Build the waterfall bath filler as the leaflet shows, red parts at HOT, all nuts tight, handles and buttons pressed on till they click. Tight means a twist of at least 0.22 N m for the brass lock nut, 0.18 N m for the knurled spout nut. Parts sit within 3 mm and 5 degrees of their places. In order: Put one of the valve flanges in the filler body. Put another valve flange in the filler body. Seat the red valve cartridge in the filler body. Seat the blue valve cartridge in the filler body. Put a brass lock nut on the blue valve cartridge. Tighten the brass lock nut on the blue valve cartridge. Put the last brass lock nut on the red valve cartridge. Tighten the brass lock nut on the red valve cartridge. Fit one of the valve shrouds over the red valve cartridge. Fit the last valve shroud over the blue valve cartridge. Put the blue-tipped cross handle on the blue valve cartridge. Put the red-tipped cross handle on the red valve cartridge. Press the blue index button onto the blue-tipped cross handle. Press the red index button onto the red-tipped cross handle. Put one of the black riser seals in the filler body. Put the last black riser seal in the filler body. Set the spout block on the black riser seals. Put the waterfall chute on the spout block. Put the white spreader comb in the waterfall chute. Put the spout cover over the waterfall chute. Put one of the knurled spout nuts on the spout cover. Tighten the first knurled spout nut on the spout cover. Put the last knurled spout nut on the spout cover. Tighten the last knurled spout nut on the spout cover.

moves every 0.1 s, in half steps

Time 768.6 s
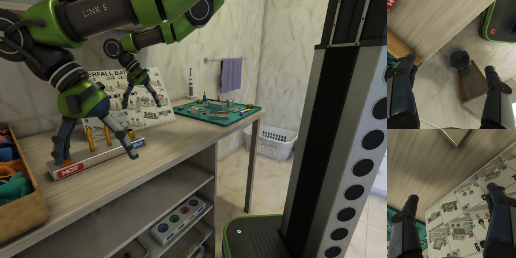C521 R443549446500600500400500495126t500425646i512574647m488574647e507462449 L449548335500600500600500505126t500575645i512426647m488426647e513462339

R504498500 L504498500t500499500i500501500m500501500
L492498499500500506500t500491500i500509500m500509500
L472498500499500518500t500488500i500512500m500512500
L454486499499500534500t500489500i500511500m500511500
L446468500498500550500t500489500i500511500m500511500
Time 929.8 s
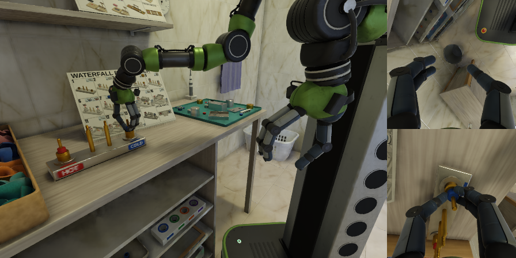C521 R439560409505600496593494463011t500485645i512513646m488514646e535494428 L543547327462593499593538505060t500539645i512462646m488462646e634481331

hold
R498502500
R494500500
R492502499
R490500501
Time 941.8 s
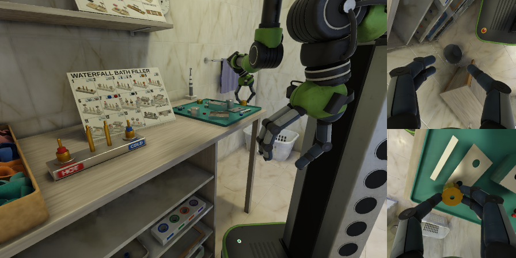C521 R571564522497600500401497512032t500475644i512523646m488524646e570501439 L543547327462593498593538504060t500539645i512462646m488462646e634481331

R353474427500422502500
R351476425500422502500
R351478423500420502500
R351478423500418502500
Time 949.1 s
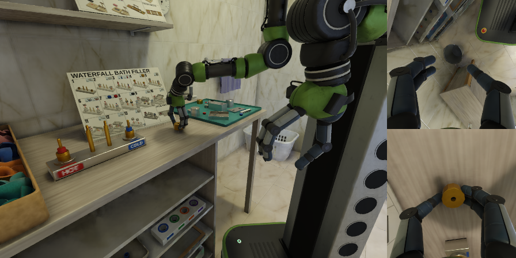C521 R481573449503600498568497427032t500476644i512526647m488525646e576501438 L543547327462593499593538505060t500539645i512462646m488462646e634481331

R485458485500492500500
R466448469498480500500
R445438452498470500500
R427434434498460498500
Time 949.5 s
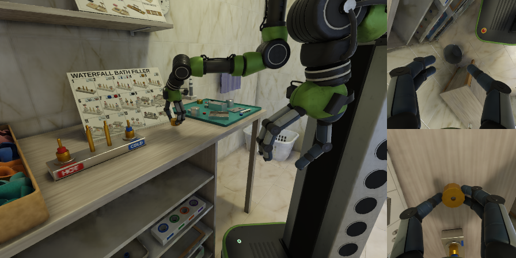C521 R477566445503600498574496433032t500477644i512526647m488525646e574501439 L543547327462593498593538505060t500539645i512462646m488462646e634481331

R412432421498452498500
R404432413498448498500t500524490i500478492m500478492
R400434410498446500500
R401434408498446500500
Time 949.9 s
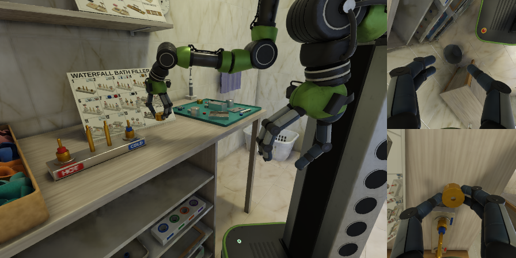C521 R462555431505600498590495456031t500477644i512525646m488525646e561501437 L543547327462593498593538505060t500539645i512462646m488462646e634481331

R400436410498444500500
R402440412498446500500
R406446415498448500500
R419464426498456500500
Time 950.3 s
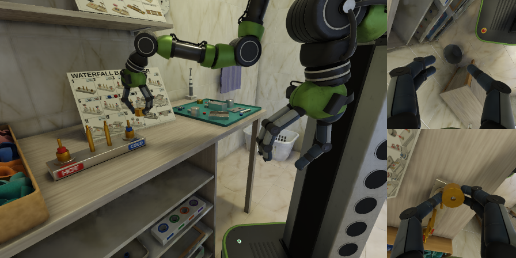C521 R446546417506600499599494484031t500477644i512525646m488525646e544498433 L543547327462593499593538505060t500539645i512462646m488462646e634481331

R434482439498464500500
R459502463498476500500
R479514480
R494514494
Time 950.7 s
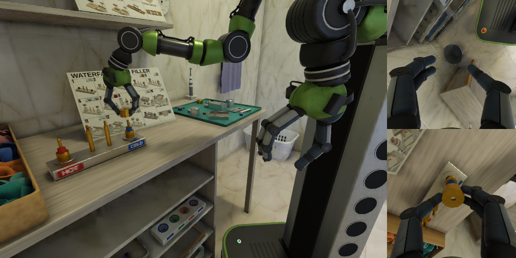C521 R438545409507600500600493501031t500477644i512525646m488525646e535495430 L543547326463593499593537505060t500539645i512462646m488462646e634481331

R502510498
R502504500t500523491
hold
hold
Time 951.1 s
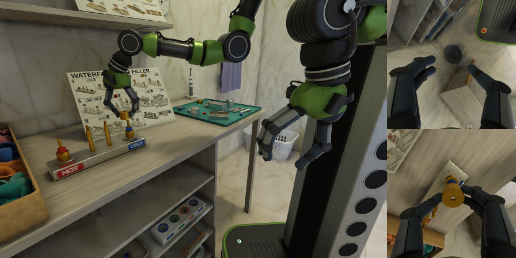C521 R438547408506600499600494501032t500477644i512525646m488525646e536495430 L543547327462593499593538505060t500539645i512462646m488462646e634481331

hold
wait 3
R504498502
R506498502
hold
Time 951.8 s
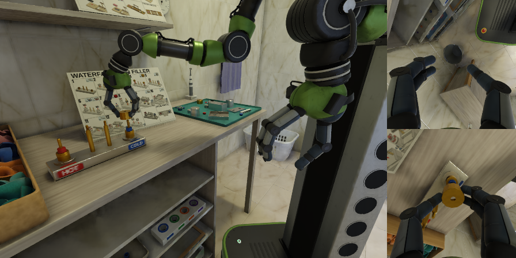C521 R438547409506600499600494501032t500477644i512525646m488525646e536495430 L543547327462593499593538505060t500539645i512462646m488462646e634481331

hold
hold
hold
R506500502502500500500
R508504505502500502500
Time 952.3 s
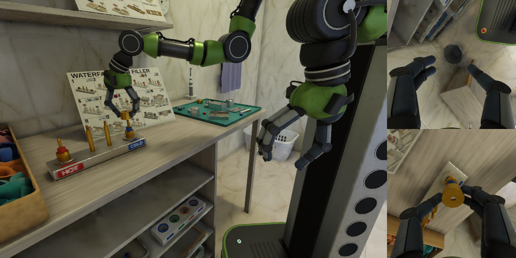C521 R438547409506600500600494501032t500477644i512525646m488525646e536495430 L543547327463593499593538505060t500539645i512462646m488462646e634481331

R508508505
R504510502
R502510502
R502512500
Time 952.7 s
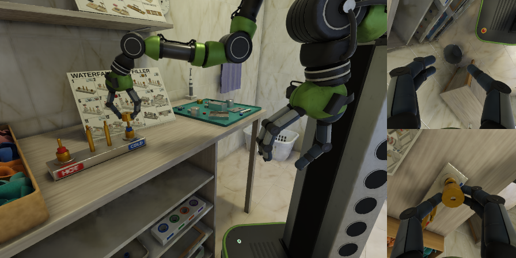C521 R439549409505600500600495501032t500477644i512525646m488525646e537495430 L543547327463593499593538505060t500539645i512462646m488462646e634481331

R502512500
R502514500
R502514500
R502512500
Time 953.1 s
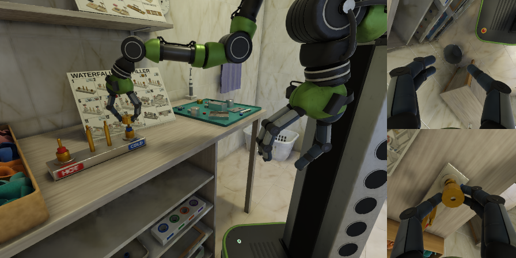C521 R439551409505600500600495501032t500477644i512525646m488525646e537495430 L543547327463593499593538505060t500539645i512462646m488462646e634481331

R502512500
R502512500
R502514500
R502512500
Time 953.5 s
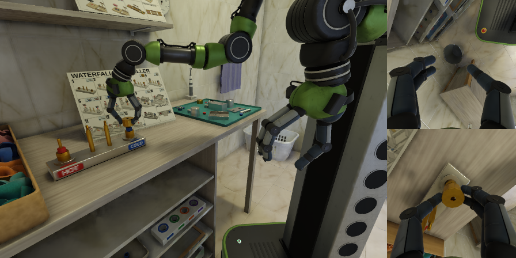C521 R439554409505600500600495501032t500477644i512525646m488525646e537495430 L543547327463593499593537505060t500539645i512462646m488462646e634481331

R502514500
R502514500
R502514500
R502512500
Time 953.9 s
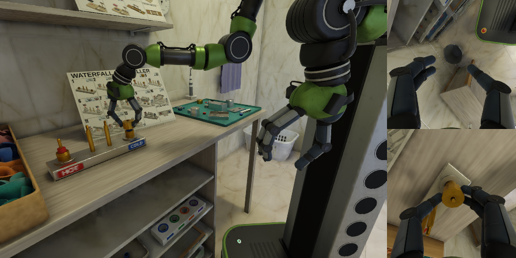C521 R439556409505600500600495501031t500477644i512525646m488525646e537495430 L543547327463593499593538505060t500539645i512462646m488462646e634481331

R502512500
R502512500
R502512502
R502512502
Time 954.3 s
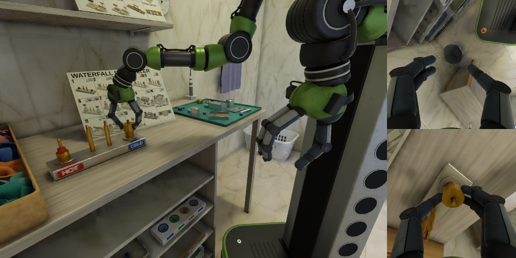C521 R439559409505600500600495501031t500477644i512525646m488525646e537495430 L543547326463593499593538505060t500539645i512462646m488462646e634481331

R502514502t500522492i500478491
R504512500
hold
hold
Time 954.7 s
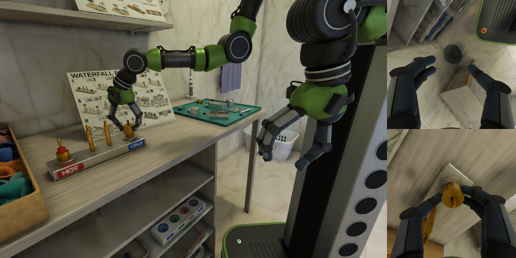C521 R439560409505600500600495501031t500476645i512525646m488525646e537495430 L543547326462593499593538505060t500539645i512462646m488462646e634481331

hold
R504500502500524500500t500524491i500478492m500478492
R504498502500552502500
R506496502500590502500t500525491i500477492m500477491
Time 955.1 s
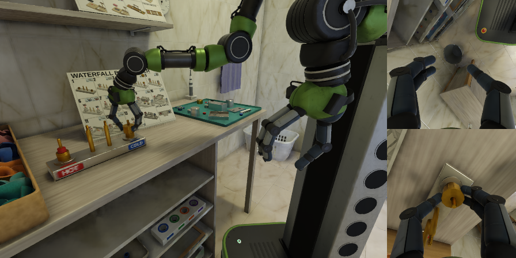C521 R439560409504600499599496486031t500476645i512525646m488525646e537495430 L543547326463593499593537505060t500539645i512462646m488462646e634481331

R506498502502618500500
R506498502502638500500
R504498502502648500500
R504498502502652500500
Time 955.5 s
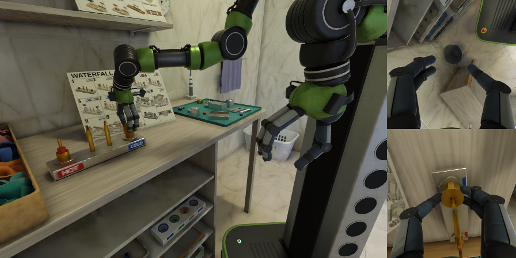C521 R439560409503600496571495430031t500476645i512524646m488524646e531492426 L543547327463593499593538505060t500539645i512462646m488462646e634481331

R504498502502652500500
R504498502502652500500
R504498500502652498500
R504498500500652498500
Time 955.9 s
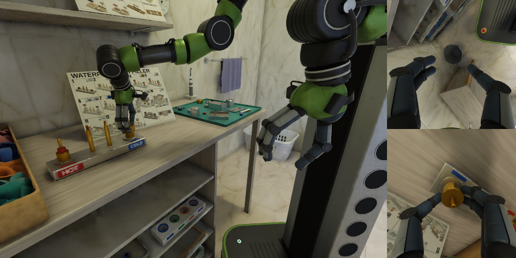C521 R439560410498600496485496401031t500476645i512524646m488524646e519485421 L543547327462593499593538504060t500539645i512462646m488462646e634481331

R504498500500652498500
R504498500500652498500
R504498500498652498500
R502498498498652498500
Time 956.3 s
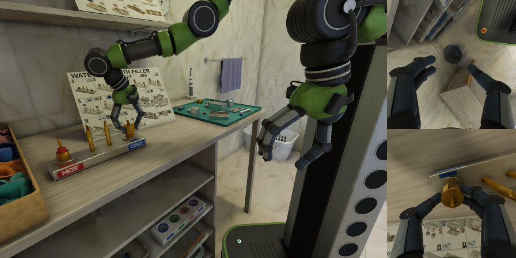C521 R440560409496600498417496445031t500476645i512524646m488524646e507475421 L543547326462593499593538505060t500539645i512462646m488462646e634481331

R502498498498654498500
R502498498498654498500
R500498498498652500500
R500498500498652500500
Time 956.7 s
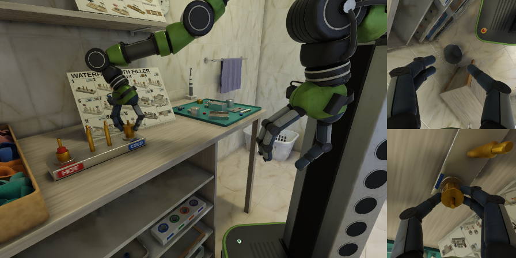C521 R440560409496600502403496525031t500475645i512524646m488524646e504474426 L543547326462593499593538505060t500539645i512462646m488462646e634481331

R500498500498652502500
R500498500498654502500
R500498500498654502500
R500498500496654502500
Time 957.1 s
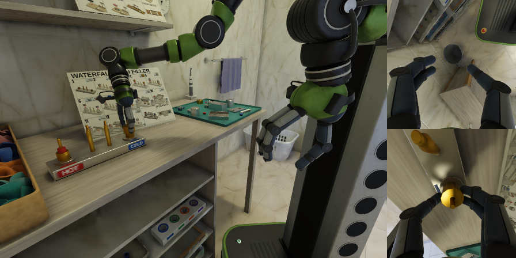C521 R439560409499600505454495589031t500475645i512524646m488524646e514483431 L543547326462593499593538505060t500539645i512462646m488462646e634481331

R500498502498652502500
R500498502498652502500
R500498502498652502500
R500498502500654504500
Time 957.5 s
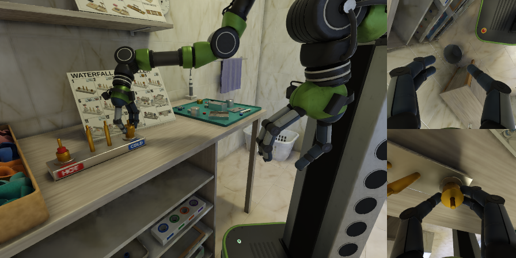C521 R439560409503600504535495594031t500475645i512524646m488524646e527491433 L543547326463593499593537505060t500539645i512462646m488462646e634481331

R500498502500650504500
R500498502500630504500
R500498502500602504500
R500498502500564504500
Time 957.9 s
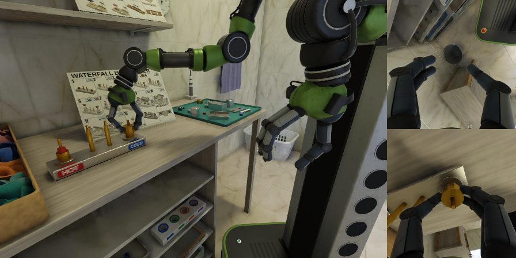C521 R439560409504600501587496550031t500475645i512524646m488524646e536495432 L543547326463593499593538505060t500539645i512462646m488462646e634481331

R502498502500534502500
hold
hold
hold
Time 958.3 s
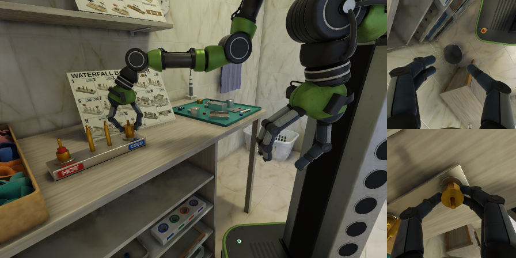C521 R439560409503600501591497541031t500475645i512524646m488524646e538496432 L543547326463593499593537505060t500539645i512462646m488462646e634481331

hold
Rt500514496i500489497m500489497
R502498502502494498500t500501500i500499500m500499500
R502498502502476498500t500499500i500501500m500501500
R502500500500450498500t500498500i500502500m500502500
R504500500500414500500t500497500i500503500m500503500
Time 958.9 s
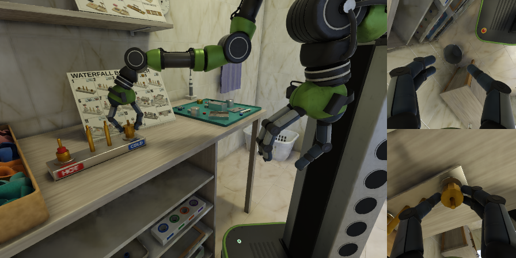C521 R439560409504600502586496551036t500473645i512526646m488526646e537495432 L543547326462593499593538505060t500539645i512462646m488462646e634481331

R504500500500384500500t500492500i500508500m500508500
R502498498498364500500t500491500i500508500m500509500
R502498498498354500500t500492499m500506500
R500496496496350500500t500497500m500503500
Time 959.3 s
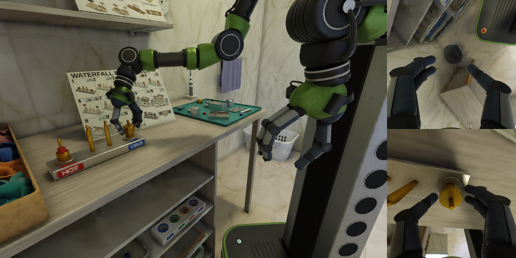C521 R439561409502600505535495594053t500464645i512533646m488534646e529492433 L543547327462593499593538505060t500539645i512462646m488462646e634481331

R500496498496348500500
R502496498496348500500t500501500
R504496498498348498500t500501500
R504496498498348498500
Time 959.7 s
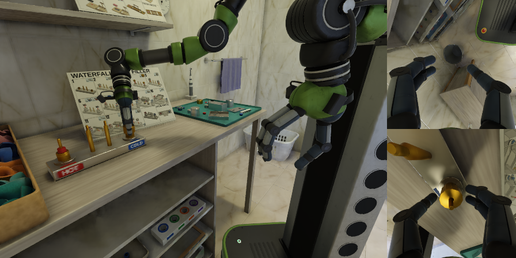C521 R439561409497600504453495588054t500463645i512534646m488535646e516485432 L543547327463593499593538505060t500539645i512462646m488462646e634481331

R504494500500348498500
R504494500500350498500
R506496500500350498500
R504496500502348498500
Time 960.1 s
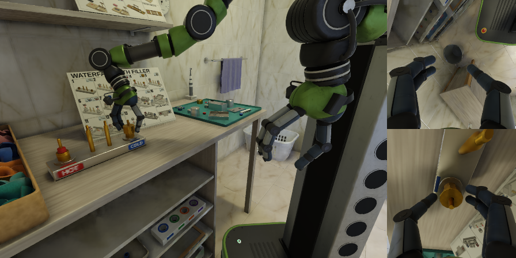C521 R439561409495600501403495525054t500464645i512534646m488535646e505475427 L543547327462593499593538505060t500539645i512462646m488462646e634481331

R504496502502348498500
R504496502502348498500
R504498502502348498500
R502498502504348498500
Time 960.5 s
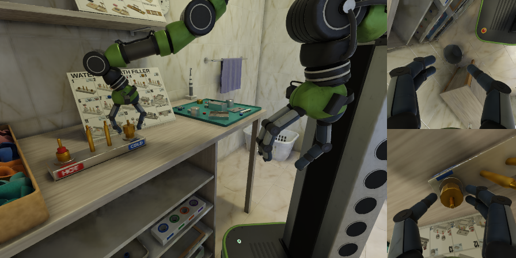C521 R439560409497600496417495444054t500464645i512534646m488535646e505474422 L543547326463593499593538505060t500539645i512462646m488462646e634481331

R502498502504348500500
R500498502504348502500
R502498504502348502500
R502498502502348502500
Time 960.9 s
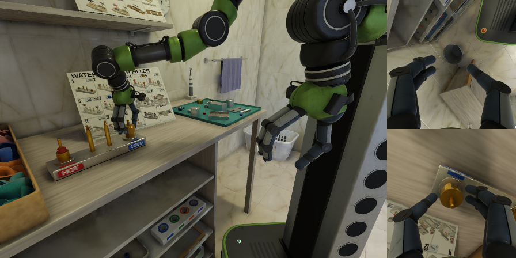C521 R439561409500600495486495401054t500464645i512534646m488535646e516483421 L543547326463593499593538505060t500539645i512462646m488462646e634481331

R500498504502348502500
R500498502502348504500
R500498502502348504500
R500498500502350504500
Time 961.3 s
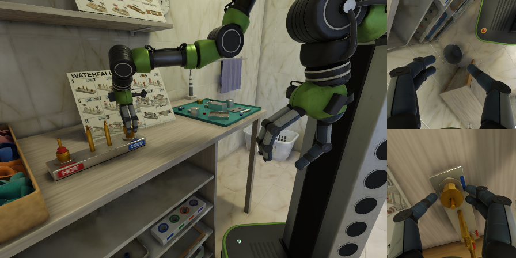C521 R439561409504600496564494424054t500464645i512534646m488535646e529491425 L543547326463593499593538505060t500539645i512462646m488462646e634481331

R500496500500354504500
R498496500500372504500
R496496500500398506500
R496496502498436506500
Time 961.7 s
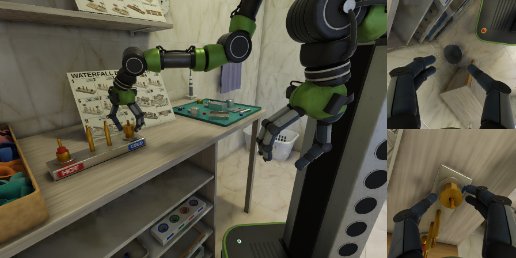C521 R439560409505600500599495486054t500464645i512534646m488535646e537495429 L543547327463593499593538505060t500539645i512462646m488462646e634481331

hold
hold
R502498500
R502498500500498500500
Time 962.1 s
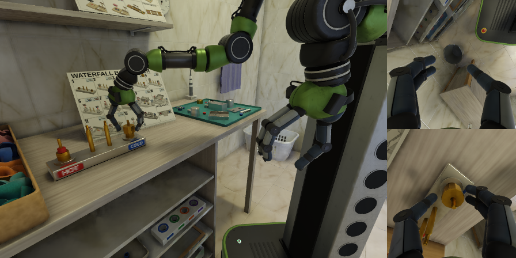C521 R439560409504600500600496501054t500464645i512534646m488535646e538496430 L543547327463593499593538505060t500539645i512462646m488462646e634481331

hold
hold
hold
R502500500t500505500i500496500m500495500
R504500500500502500500
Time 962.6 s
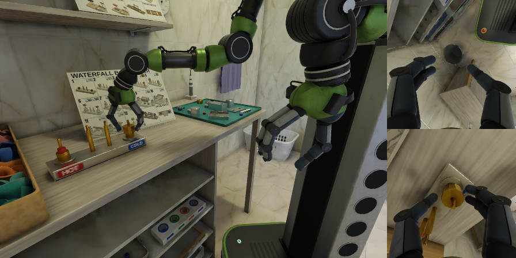C521 R439560409504600500600496501050t500466645i512533646m488533646e538495430 L543547327463593499593538505060t500539645i512462646m488462646e634481331

Rt500505500i500496500m500495500
Rt500505500i500496500m500495500
R502498500500502500500t500505500i500496500m500495500
Rt500505500i500496500m500495500
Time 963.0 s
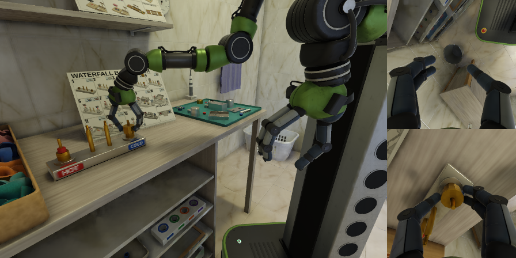C521 R439560409504600500600496500039t500472645i512528646m488527646e538496430 L543547327463593499593538505060t500539645i512462646m488462646e634481331

R502498500500502500500t500505500i500496500m500495500
R502498500500502500500t500500501i500496500m500501500
Rt500499500i500496501m500501500
R502498500500506500500t500502499i500501500m500499499
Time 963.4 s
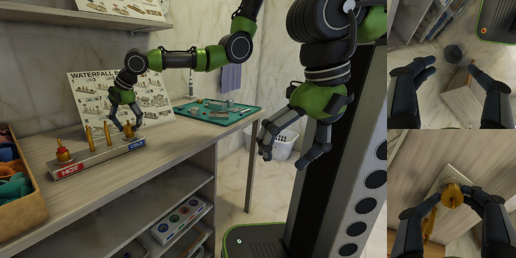C521 R439560409504600500600496499037t500472646i512525647m488527647e538495430 L543547326463593499593538505060t500539645i512462646m488462646e634481331

R502498500500522500500t500513496i500493498m500490498
R502498500500546500500t500521493i500486496m500484496
R502500502500582500500t500521492i500485495m500484495
R504498502500614500500t500521492i500485495m500484495
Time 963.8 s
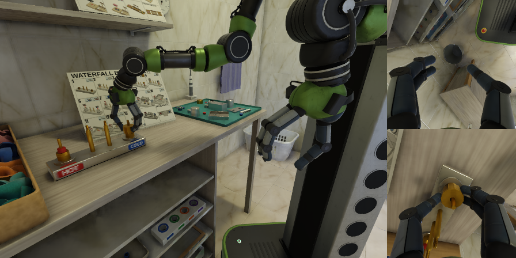C521 R439560409505600499597495478032t500475645i512524646m488525646e536495429 L543547327463593499593537505060t500539645i512462646m488462646e634481331

R504498502502636502500t500521492m500484495
R504498502502646502500t500524491i500483494m500482494
R504498500504650502500t500526489i500481493m500479493
R504498500502652500500t500528488i500480493m500478493
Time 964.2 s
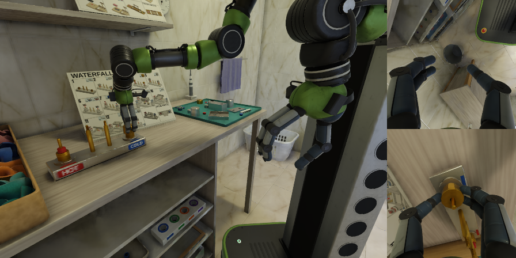C521 R439561410502600496546495411032t500475644i512524646m488524646e529491424 L543547327462593499593538504060t500539645i512462646m488462646e634481331

R504498500502652500500
R504498500502652498500
R504498500502652498500
R502498500502652498500
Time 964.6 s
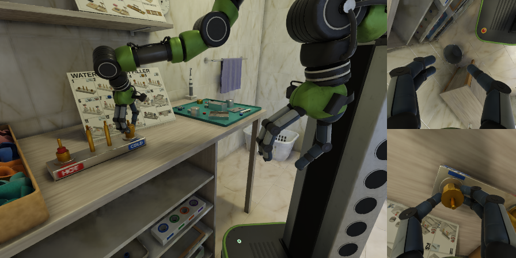C521 R439561409497600496465495407031t500475644i512524646m488524646e515482421 L543547327462593499593538504060t500539645i512462646m488462646e634481331

R502498500500652498500
R502498500500652498500
R502498500498652498500
R502498500498652498500
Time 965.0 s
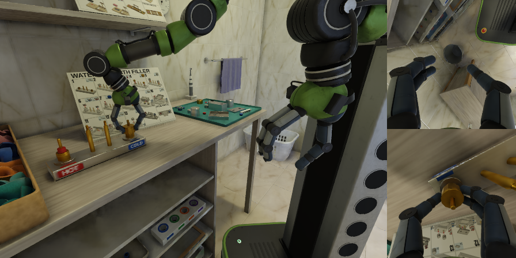C521 R440561409495600499407495464031t500475644i512524646m488524646e505473422 L543547326462593499593538505060t500539645i512462646m488462646e634481331

R502498500498652498500
R500498500498652498500
R500498500496652500500
R500498500496652500500
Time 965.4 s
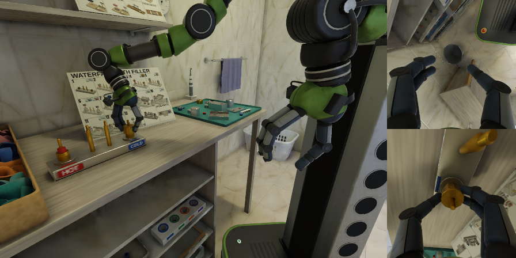C521 R440561409496600504411495544031t500475644i512524646m488524646e506476427 L543547326462593499593538505060t500539645i512462646m488462646e634481331

R500498500496652500500
R500498502496654500500
R500498502496654502500
R500498502496654502500
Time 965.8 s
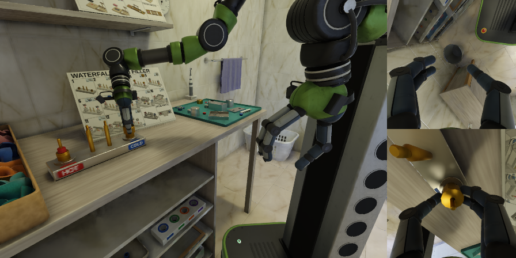C521 R439561409500600505474495596031t500475644i512524646m488524646e517485432 L543547326463593499593537505060t500539645i512462646m488462646e634481331

R500498502498652504500
R502498502498652504500
R502498502498652504500
R502498502498648504500
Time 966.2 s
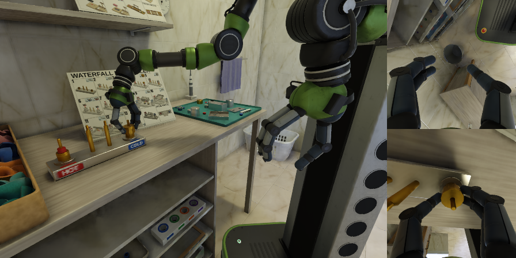C521 R439561409504600504554494584031t500475644i512524646m488524646e530493433 L543547326463593499593537505060t500539645i512462646m488462646e634481331

R502498502498628504500
R502498502498602504500
R502498502500566504500
hold
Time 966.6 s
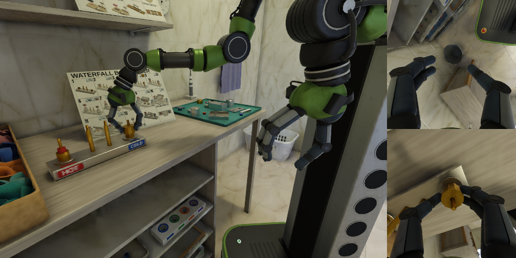C521 R439561409504600501590495544031t500475644i512524646m488524646e537495432 L543547327463593499593538504060t500539645i512462646m488462646e634481331

hold
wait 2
R502496500500500502500t500527489i500479492m500478492
hold
Rt500514496i500489497m500489497
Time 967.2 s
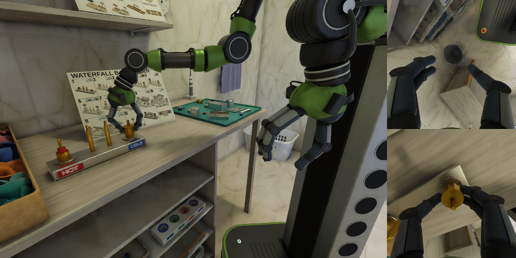C521 R439561409504600502591496541031t500475645i512524646m488524646e537495432 L543547327463593499593537505060t500539645i512462646m488462646e634481331

Rt500501500i500500501m500500501
R502498500500486500500t500499500i500501500m500501500
R504498500500464500500t500498500i500503500m500502500
R504500500500432500500t500497499i500503499m500503499
